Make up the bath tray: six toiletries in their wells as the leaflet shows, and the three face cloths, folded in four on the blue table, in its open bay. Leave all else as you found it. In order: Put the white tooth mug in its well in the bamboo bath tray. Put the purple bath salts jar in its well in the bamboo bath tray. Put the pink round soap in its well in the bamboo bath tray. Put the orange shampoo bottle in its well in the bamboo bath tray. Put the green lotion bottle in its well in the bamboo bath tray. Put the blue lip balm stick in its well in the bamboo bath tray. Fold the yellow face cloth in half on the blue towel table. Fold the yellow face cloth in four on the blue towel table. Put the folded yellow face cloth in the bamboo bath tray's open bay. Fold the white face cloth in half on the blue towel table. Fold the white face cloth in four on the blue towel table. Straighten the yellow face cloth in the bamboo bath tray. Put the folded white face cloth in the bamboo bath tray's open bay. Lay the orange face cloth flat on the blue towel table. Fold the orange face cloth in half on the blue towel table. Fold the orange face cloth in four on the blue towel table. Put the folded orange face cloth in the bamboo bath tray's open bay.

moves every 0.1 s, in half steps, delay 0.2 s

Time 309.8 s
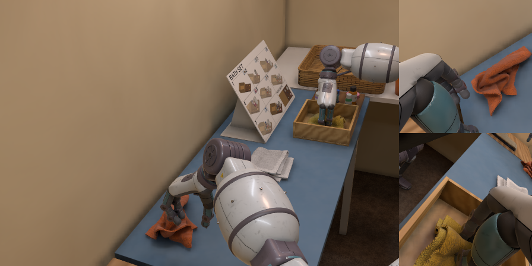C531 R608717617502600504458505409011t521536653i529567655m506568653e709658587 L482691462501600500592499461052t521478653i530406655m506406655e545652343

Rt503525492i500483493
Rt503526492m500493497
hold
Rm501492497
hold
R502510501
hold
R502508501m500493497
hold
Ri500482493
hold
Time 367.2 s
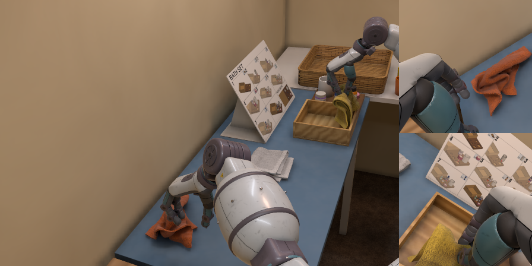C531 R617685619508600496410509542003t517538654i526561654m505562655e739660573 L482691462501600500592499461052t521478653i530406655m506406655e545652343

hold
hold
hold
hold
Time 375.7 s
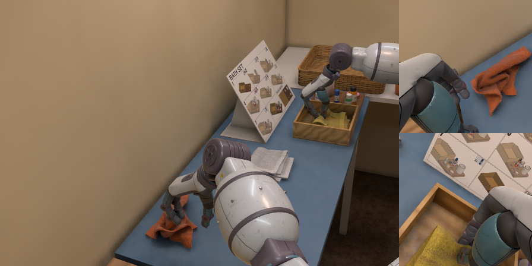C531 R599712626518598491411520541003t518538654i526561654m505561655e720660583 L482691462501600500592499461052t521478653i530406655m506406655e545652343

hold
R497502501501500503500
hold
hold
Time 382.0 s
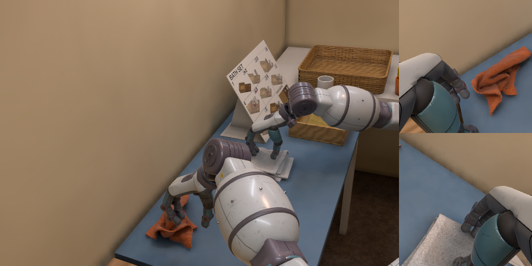C531 R539714566497600502411497545048t521524653i530592655m506592654e676690564 L482691462501600500592499461052t521478653i530406655m506406655e545652343

hold
hold
R503502499
R505502498
R505504498
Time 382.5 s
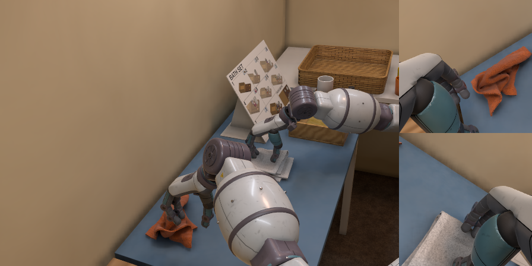C531 R540716565497600502411496545048t521524653i530592655m506592654e677690564 L482691462501600500592499461052t521478653i530406655m506406655e545652343

R505504498
R503504499
hold
hold
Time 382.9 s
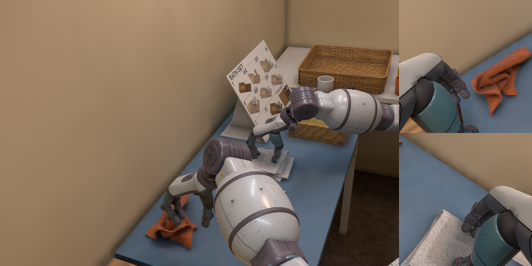C531 R541717565497600502411496545048t521524653i530592655m506592654e678690564 L482691462501600500592499461052t521478653i530406655m506406655e545652343

R500502500
R500506500
R500508500
R500508500
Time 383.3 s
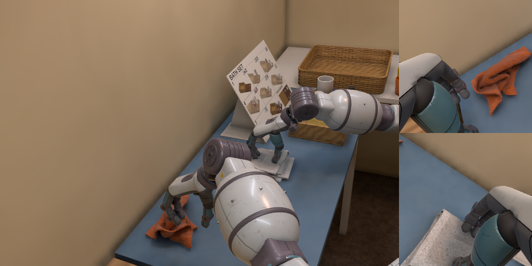C531 R541717565497600502411496545048t521524653i530592655m506592654e678691563 L482691462501600500592499461052t521478653i530406655m506406655e545652343

R500508500t501499500
R500510500
R500510500
hold
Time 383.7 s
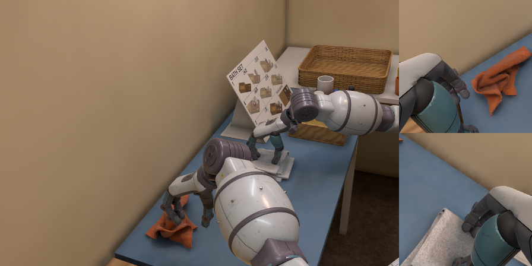C531 R541718565497600502411496545048t521524653i530592655m506592654e678691563 L482691462501600500592499461052t521478653i530406655m506406655e545652343

Rm500500501
hold
R500508500
Rt501499500
hold
Rm500501500
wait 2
R500508500t500503500i500497500m500496500
Rt500504500i500495500m500495500
Rt500504500m500495500
Rt500504500i500495500m500495500
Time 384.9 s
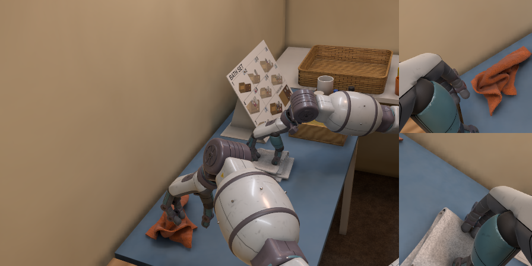C531 R541719565497600502411496545046t521524653i530591655m506590655e678691563 L482691462501600500592499461052t521478653i530406655m506406655e545652343

Rt500504500i500495500m500495500
R500510500t500504500i500495500m500495500
Rt500505500i500495500m500495500
R500508500i500495500m500495500
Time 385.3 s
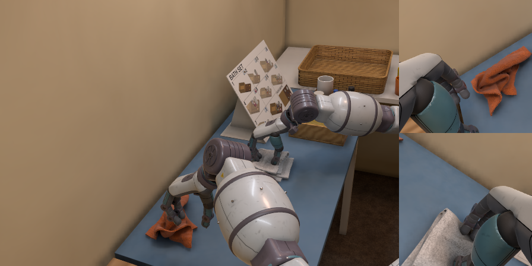C531 R541719565497600502411496545037t521527653i530585655m506585654e678691563 L482691462501600500592499461052t521478653i530406655m506406655e545652343

Rt500505500i500494500m500495500
Rt501505500i500494500m500495500
Rt501506500i500494500m500495500
R502510501t500506500i500494500m500495500
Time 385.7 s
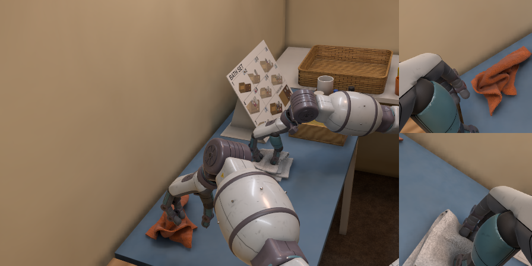C531 R540719565497600502411496545029t521530653i530579655m506579655e678691563 L482691462501600500592499461052t521478653i530406655m506406655e545652343

Rt500507500i500493500m500495500
Rt500502500i500493500m500494500
R500510500i500492499m500494500
Ri500490499m500494499
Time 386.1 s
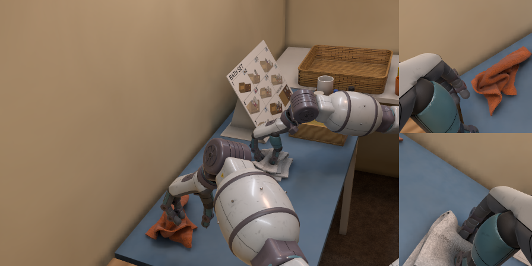C531 R541718565497600502411496545021t521533654i530574656m506574655e678691563 L482691462501600500592499461052t521478653i530406655m506406655e545652343

R500510500i500491499m500493499
Ri500496498m500494499
Ri500498498m500494499
Rm500494500
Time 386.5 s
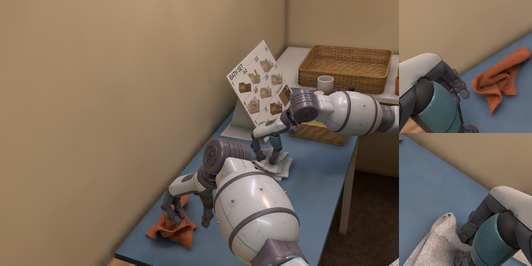C531 R540718565497600502411496545016t521532654i530567656m506568655e678691563 L482691462501600500592499461052t521478653i530406655m506406655e545652343

R502508501m500494499
Rt501511498i499495498m501498498
Rt502520495i499488496m501496496
R503510499t503529492i499483494m501493496
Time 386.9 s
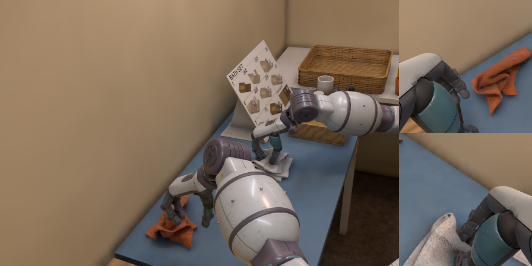C531 R540718565497600502411496545014t521532654i530568655m505564655e678691563 L482691462501600500592499461052t521478653i530406655m506406655e545652343

Rt503528491i499483493
R500508500t503526492
Ri500484493m501492496
R500510500m501491496
Ri500483493
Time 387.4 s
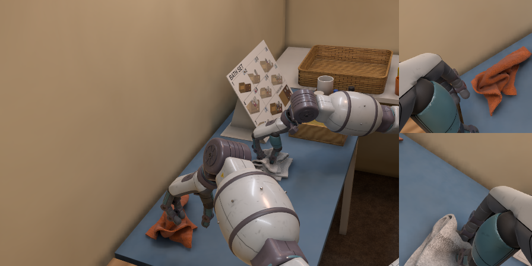C531 R541719565497600502411496545007t520538653i528565654m506565654e678691563 L482691462501600500592499461052t521478653i530406655m506406655e545652343

Rt503525492m500491496
hold
Rt503526492
R500508500
hold
R500510500m501491496
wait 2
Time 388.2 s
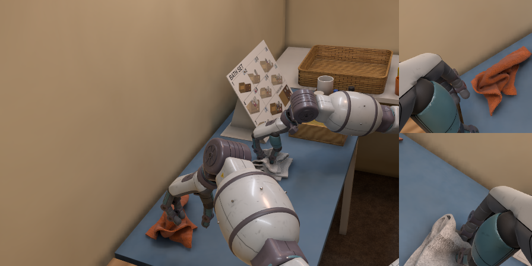C531 R541719565497600502411496545006t521538653i531565655m506564655e678691563 L482691462501600500592499461052t521478653i530406655m506406655e545652343

hold
R500508500
hold
Ri498483493
R500510500
hold
Rt504527492m500491496
hold
R499500502i501483493
R502494501i501482493m501490495
R504484500499500497500
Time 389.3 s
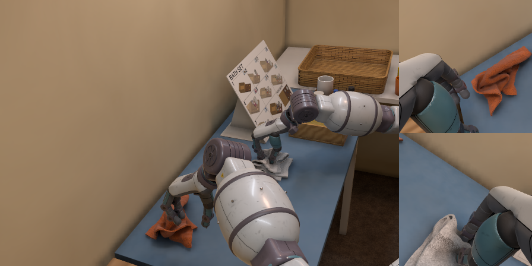C531 R540718565497600502411496545006t520538653i529565655m506564655e678691563 L482691462501600500592499461052t521478653i530406655m506406655e545652343

R509468500497500496500t503527491
R510448503498500495500
R512438502498500495500
R514438503497498494500
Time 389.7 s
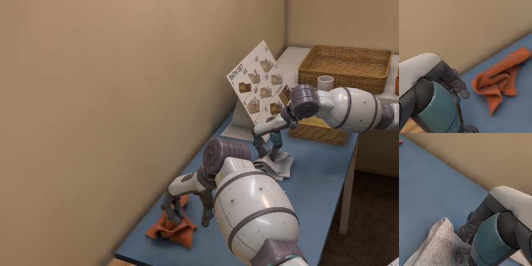C531 R542712565499600501411499545005t521538654i532563655m506563655e677689565 L482691462501600500592499461052t521478653i530406655m506406655e545652343

R516440504497498494500t503528491
R516440509497500494500
R520442509
R523444508497500496500
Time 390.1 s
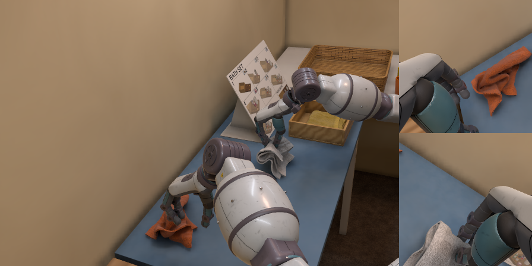C531 R545700566503600499411503545005t521538654i532563655m506563655e675685569 L482691462501600500592499461052t521478653i530406655m506406655e545652343

R528448511497500494500
R533450514
R540458518497500496500
R547466519497498496500
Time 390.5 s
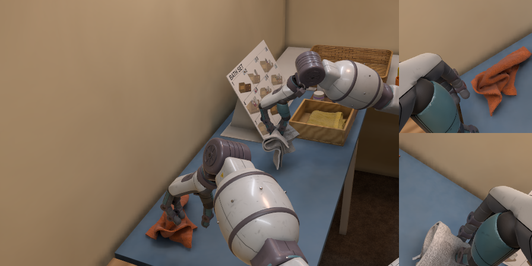C531 R550690568505600498411506545005t521538654i532563655m506563655e675682572 L482691462501600500592499461052t521478653i530406655m506406655e545652343

R551474524
R554480523499500497500
R555484524
R555484524499500497500
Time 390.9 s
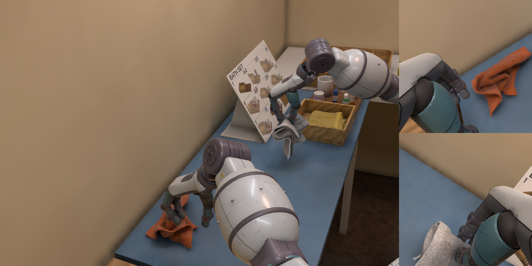C531 R559683572506600497411507544005t521538654i532563655m506563655e681678577 L482691462501600500592499461052t521478653i530406655m506406655e545652343

R554482526499500497500
R554484526
R555484524499500497500
R557484525
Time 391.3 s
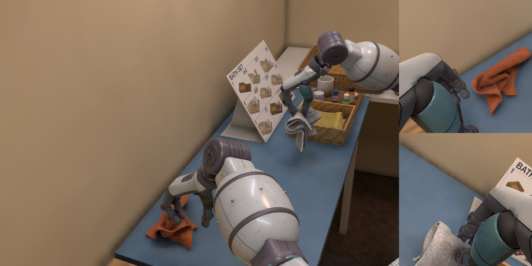C531 R572680577507600496411508545005t521538654i532563655m506563655e695673580 L482691462501600500592499461052t521478653i530406655m506406655e545652343

R555482524499500497500
R554484523
R544488520499500497500
R532492513
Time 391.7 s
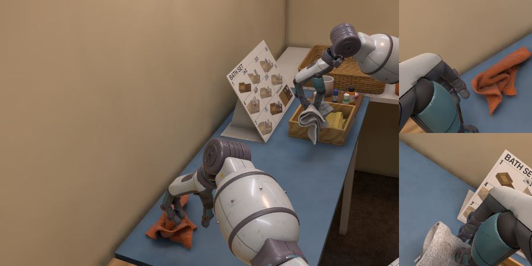C531 R583676582508600496411509545005t521538654i532563655m506563655e706668581 L482691462501600500592499461052t521478653i530406655m506406655e545652343

R517496507
R505498503
R499500502499500497500
hold
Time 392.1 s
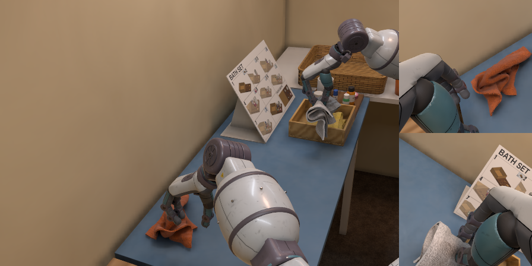C531 R588675584509600496411510545005t521538654i532563655m506563655e710667581 L482691462501600500592499461052t521478653i530406655m506406655e545652343

R500500500
hold
hold
hold
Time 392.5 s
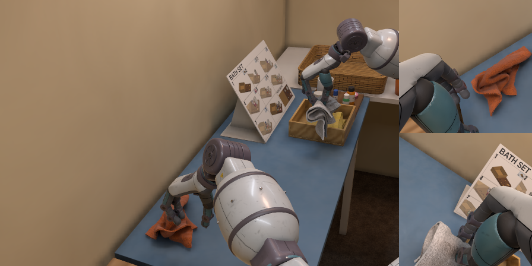C531 R588675584510599495411511545005t521538654i532563655m506563655e710666582 L482691462501600500592499461052t521478653i530406655m506406655e545652343

hold
hold
hold
hold
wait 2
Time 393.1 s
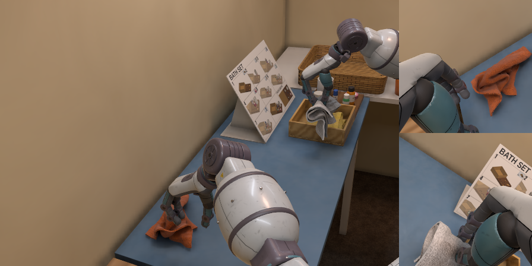C531 R588675584510599495411511545005t521538654i532563655m506563655e710666582 L482691462501600500592499461052t521478653i530406655m506406655e545652343

hold
R511500504
R526500510
R543500517
R553500520
R558500523498500499500
R560500524
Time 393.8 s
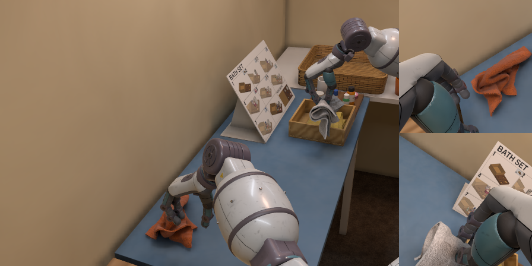C531 R592675586510599496411511545005t521538654i532563655m506563655e715666581 L482691462501600500592499461052t521478653i530406655m506406655e545652343

R558500523499500497500
R558500523
R558500523499500497500
R560500524
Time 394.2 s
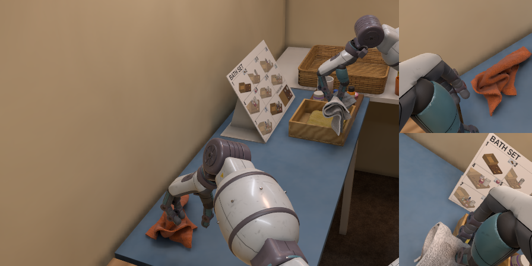C531 R605675591510599495411511545005t521538654i532563655m506563655e728667575 L482691462501600500592499461052t521478653i530406655m506406655e545652343

R560500524499500497500m500490496
R558500523
R558500523i497483493
R558500523499500497500t503529491
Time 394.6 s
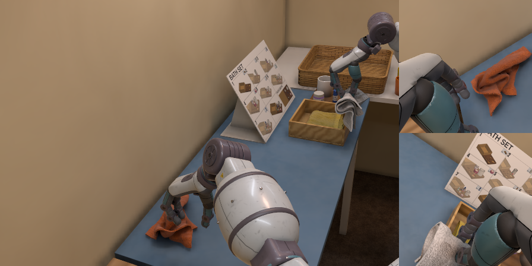C531 R617675596511599494411512544005t521537654i532563655m506562655e736670568 L482691462501600500592499461052t521478653i530406655m506406655e545652343

R558500523
R558500523499500497500
R558506523500500496500t503530490m501491495
R555514521498500495500
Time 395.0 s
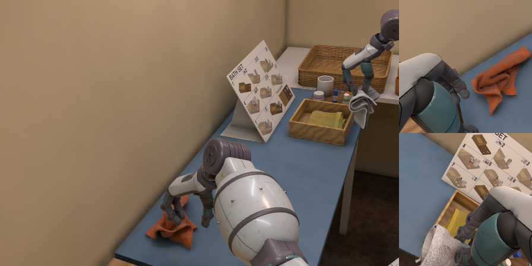C531 R629675601511599494411513544004t521537654i535561654m505562655e742672562 L482691462501600500592499461052t521478653i530406655m506406655e545652343

R540532518498500492500
R522548514496500491500
R497554514496500491500
R475550516496500491500
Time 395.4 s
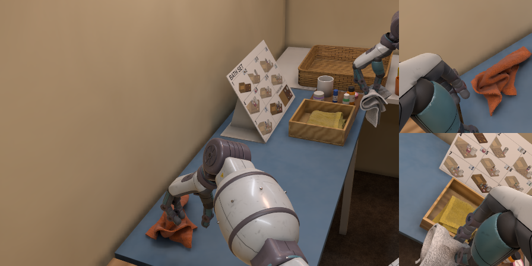C531 R638678604514599492412516544004t521537654i535561654m505561655e746673558 L482691462501600500592499461052t521478653i530406655m506406655e545652343

R459540521498500492500
R451530523498500495500
R456522521499500497500
R469514515498500499500
